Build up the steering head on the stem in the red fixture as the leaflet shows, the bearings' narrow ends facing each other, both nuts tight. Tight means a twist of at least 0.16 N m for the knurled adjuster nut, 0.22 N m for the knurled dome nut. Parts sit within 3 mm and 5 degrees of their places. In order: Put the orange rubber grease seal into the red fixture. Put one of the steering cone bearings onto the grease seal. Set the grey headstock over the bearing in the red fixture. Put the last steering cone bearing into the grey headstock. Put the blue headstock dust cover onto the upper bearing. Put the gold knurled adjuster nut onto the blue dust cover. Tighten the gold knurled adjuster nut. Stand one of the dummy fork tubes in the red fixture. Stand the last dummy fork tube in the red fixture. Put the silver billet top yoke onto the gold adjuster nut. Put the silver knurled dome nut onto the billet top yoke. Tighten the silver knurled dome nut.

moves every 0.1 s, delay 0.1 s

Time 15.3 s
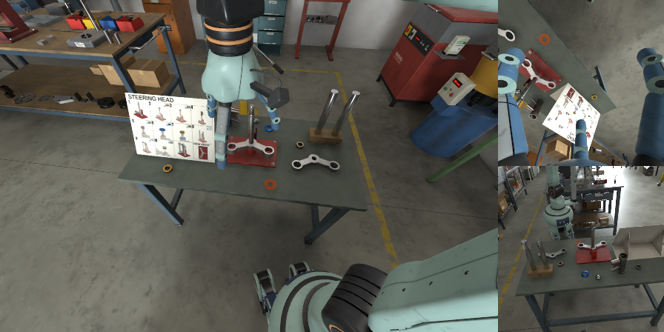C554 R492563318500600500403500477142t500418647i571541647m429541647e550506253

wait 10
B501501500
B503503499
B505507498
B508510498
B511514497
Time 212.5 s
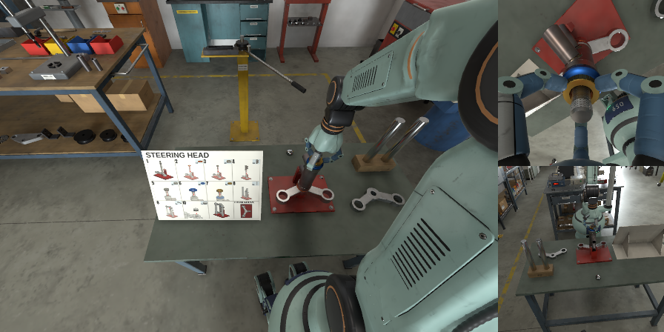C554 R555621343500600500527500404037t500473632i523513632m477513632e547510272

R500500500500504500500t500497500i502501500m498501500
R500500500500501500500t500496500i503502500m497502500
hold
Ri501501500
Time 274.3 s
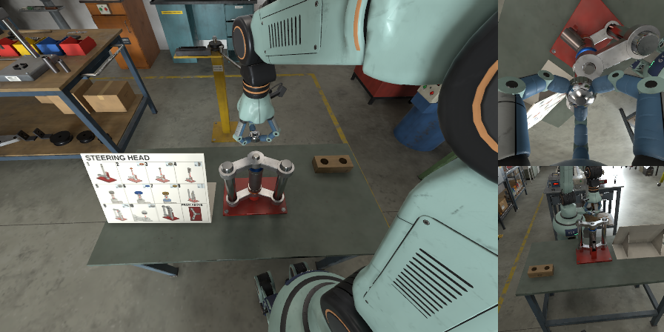C553 R503596341500600501520501402030t500477632i520511632m481511632e541509267

R500510492
R500506498
hold
hold
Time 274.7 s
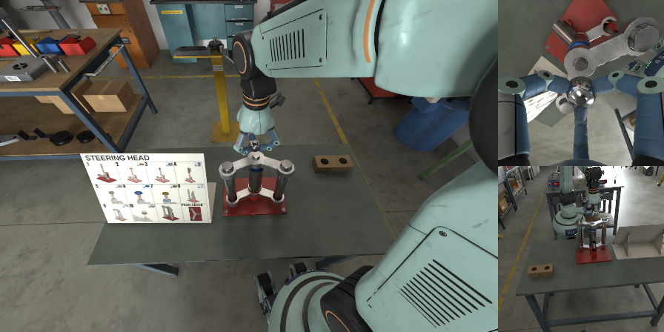C554 R503599339500600500522500402030t500477632i520511632m481511632e541508266

hold
R503511503
R506523506499500500500
R505525506
R502520503
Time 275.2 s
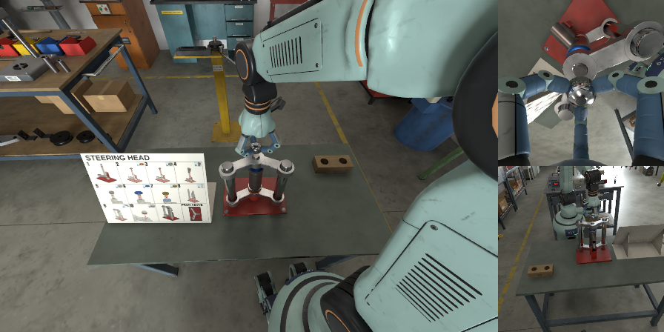C553 R504604340500600500522500402030t500477632i520511632m481511632e540509268

R500515500
R500510499
R500505500
hold
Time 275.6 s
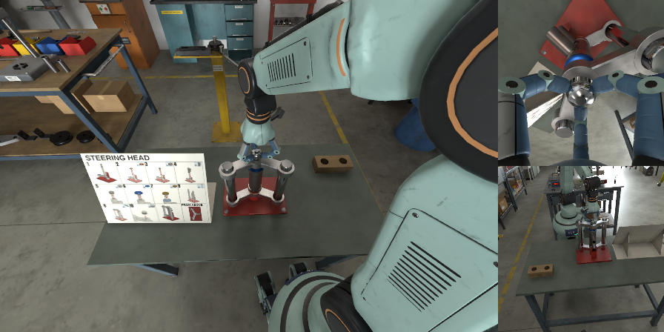C554 R505611341500600499522499402030t500477632i520511632m480511632e539510271

hold
R501500500500504500500
R501500500500522500500
R500500499500541500500
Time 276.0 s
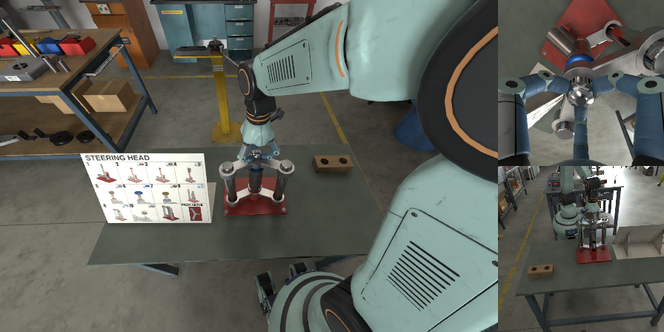C554 R505611341500600500515500401030t500477631i520512632m480511632e539510271

R500500499500551500500
R500501499500553499500i490495495m510496495
R500501499500552499500
R500501499500552500500
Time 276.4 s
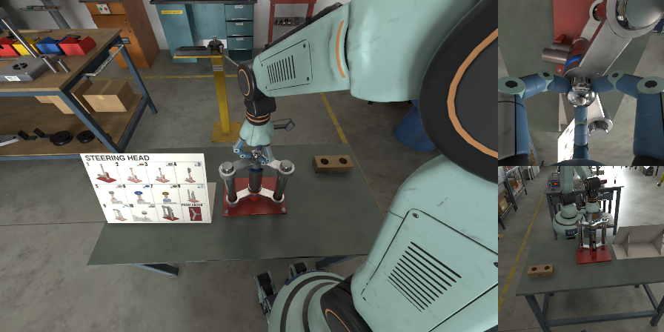C554 R504611341500600500452500412030t500477631i520511632m481511632e539510271

R500501499500553500500
R500501499500553500500
R500501499500553500500
R500501499500552500500
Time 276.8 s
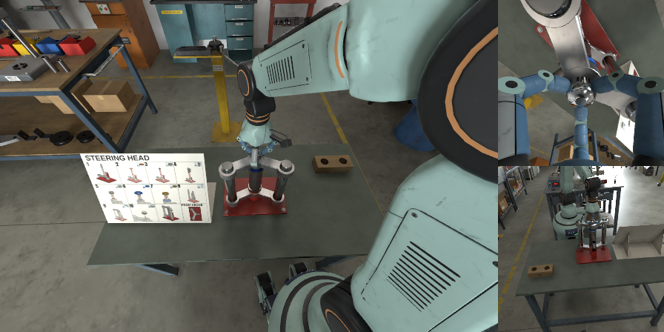C554 R504611341500600500402500481030t500477631i520512632m480511632e539510271

R500501499499553500500
R500501499500553500500
R499501499500552500500
R499501499500553500500
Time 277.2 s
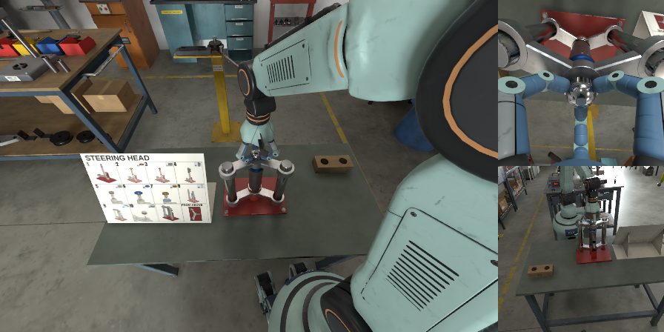C554 R505611341500600500418500557030t500477631i520512632m480511632e539510271

R499501499500553500500
R499500500500553500500
R499501500500553500500
R499501500500552500500
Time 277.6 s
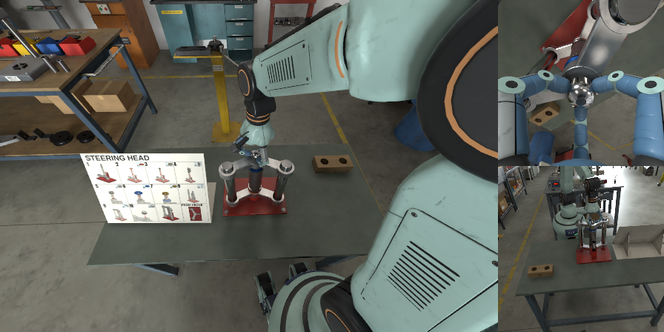C554 R505612341500600500482500598030t500477631i520512632m480511632e539510271

R499501500500553500500
R499501500500552500500
R499500500500553499500
R500501500500553499500
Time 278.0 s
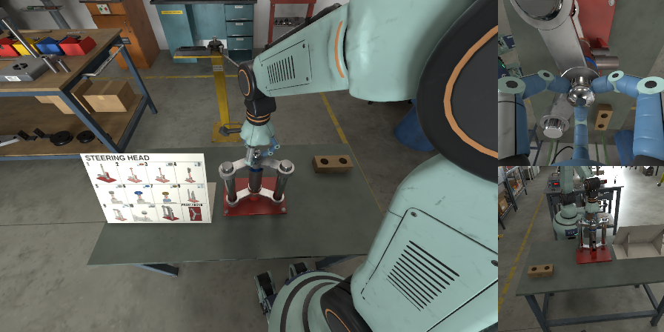C553 R505612341500600500558500582030t500477631i520512632m480511632e539510272

R500501500500553500500
R500501500500552500500
R500500500500553500500
R500501500500554500500
